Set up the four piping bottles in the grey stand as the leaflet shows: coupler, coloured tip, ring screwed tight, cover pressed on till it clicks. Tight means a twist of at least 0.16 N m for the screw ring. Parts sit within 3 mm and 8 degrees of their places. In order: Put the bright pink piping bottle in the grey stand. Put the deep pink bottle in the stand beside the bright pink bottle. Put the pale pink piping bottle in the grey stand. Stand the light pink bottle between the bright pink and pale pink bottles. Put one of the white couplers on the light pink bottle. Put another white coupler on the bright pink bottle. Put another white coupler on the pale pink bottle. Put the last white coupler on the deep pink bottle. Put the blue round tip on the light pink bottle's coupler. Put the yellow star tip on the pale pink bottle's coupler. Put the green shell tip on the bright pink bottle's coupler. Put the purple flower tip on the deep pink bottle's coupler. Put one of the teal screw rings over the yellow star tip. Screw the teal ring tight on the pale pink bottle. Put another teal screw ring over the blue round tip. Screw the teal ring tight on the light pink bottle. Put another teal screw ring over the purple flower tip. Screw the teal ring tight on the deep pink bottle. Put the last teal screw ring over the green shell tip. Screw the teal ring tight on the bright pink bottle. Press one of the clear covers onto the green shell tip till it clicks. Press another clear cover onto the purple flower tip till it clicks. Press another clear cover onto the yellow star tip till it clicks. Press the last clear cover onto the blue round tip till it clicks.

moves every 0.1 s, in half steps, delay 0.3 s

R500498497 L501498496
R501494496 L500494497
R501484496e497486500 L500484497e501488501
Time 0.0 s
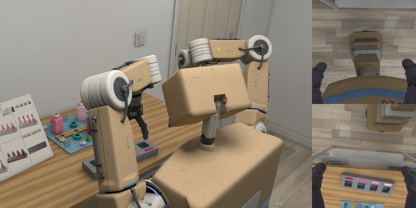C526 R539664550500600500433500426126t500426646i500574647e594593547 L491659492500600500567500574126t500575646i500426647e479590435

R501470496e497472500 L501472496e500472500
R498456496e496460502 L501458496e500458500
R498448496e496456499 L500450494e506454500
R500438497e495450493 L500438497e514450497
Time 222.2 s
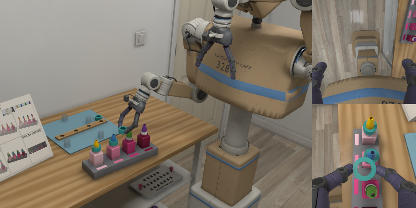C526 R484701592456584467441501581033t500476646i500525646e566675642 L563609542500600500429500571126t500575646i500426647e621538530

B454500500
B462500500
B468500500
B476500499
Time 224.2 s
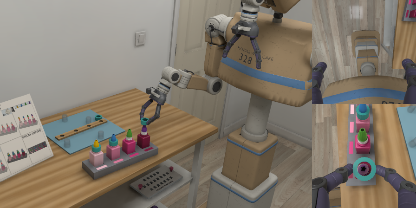C526 R504703614456584468442501581033t500476646i500525646e585675667 L590609570500600500429500571126t500575646i500426647e649538557

R503530500
R503524500
R504514501
R504504501
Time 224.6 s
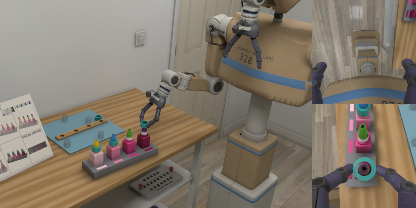C526 R504707613456584468442501581033t500476646i500525646e586675667 L590609570500600500429500571126t500575646i500426647e649538558

hold
hold
hold
hold
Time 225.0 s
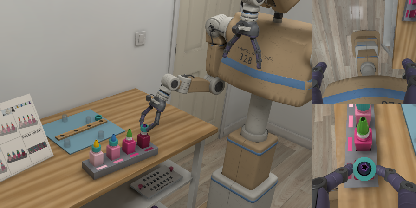C526 R505711614456584468442501581033t500476646i500525646e588675667 L590609570500600500429500571126t500575646i500426647e649538558

hold
hold
R503496500
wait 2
R501498499
R499500499
R500504500
R503506500
R504506498
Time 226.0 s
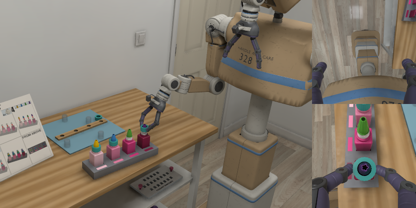C526 R504711613456584468442501581033t500476646i500525646e588675667 L590609570500600500429500571126t500575646i500426647e649538558

R503506500
R503506500
R503504500
hold
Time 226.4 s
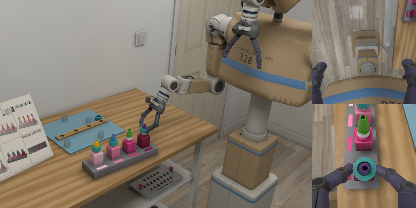C526 R504713613456584468442501581033t500476646i500525646e588675667 L590609570500600500429500571126t500575646i500426647e649538558

hold
R503498500500498500500t500505499i500494499
R503498500500494500500t500501500i500500501
R501498501500492500500t500498500i500502500
R501498501504486501500t500496500i500504500
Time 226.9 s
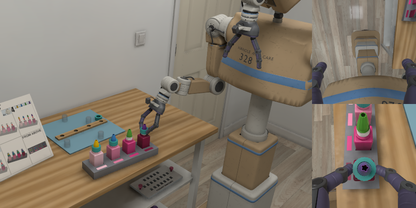C526 R504714613456584468442501581033t500476646i500525646e588675666 L590609570500600500429500571126t500575646i500426647e649538558

R501498499527456503500t500491500i500507500
R500496497551424503500i500507500
R496494499559404500500t500495500i500504500
R496494499558396496500
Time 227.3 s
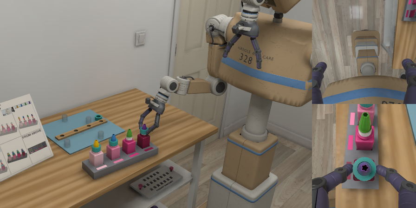C526 R504714613458584466437500577037t500473646i500527647e590675663 L590609570500600500429500571126t500575646i500426647e649538558

R498494496552392491500
R500494497548390487500
R499496499540388480500 L506498500
R499496499534388477500
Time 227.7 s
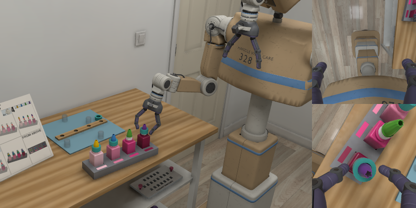C526 R504715613475594479405480522051t500466646i500533647e575674658 L590609570500600500429500571126t500575646i500426647e649538558

R500494497522388485500
R501494499510388495500
R504496501501388499500
R504496501500388500500
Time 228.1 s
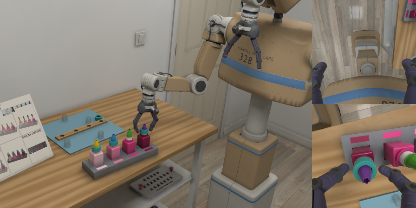C526 R504715613497600496418495443051t500466646i500533647e562668647 L590609570500600500429500571126t500575646i500426647e649538557

R503496500500388500500e484484479
R503498500500390500500
R503496500500388500500
R503496500500388500500e491494498
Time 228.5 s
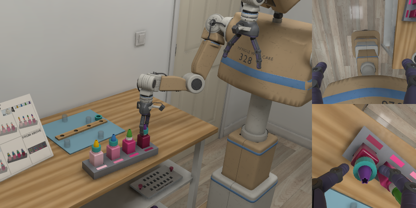C526 R503715613500600500484500401051t500466646i500533647e558665643 L590609570500600500429500571126t500575646i500426647e649538557

R503496500500388500500e496500504
R504496501500388500500e497502506
R504496501500390500500
R504496501501388501500e496498502
